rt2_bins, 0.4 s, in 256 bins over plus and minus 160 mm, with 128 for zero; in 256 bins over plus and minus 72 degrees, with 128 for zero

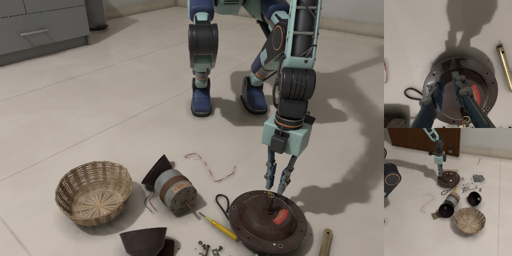R 573 7 103, 2 -1 -100, 68 73 0, 20. Camera 1139 -259 636, -85 7 -53, 8 100 0

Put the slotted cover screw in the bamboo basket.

0 137 155 120 129 129 105 218
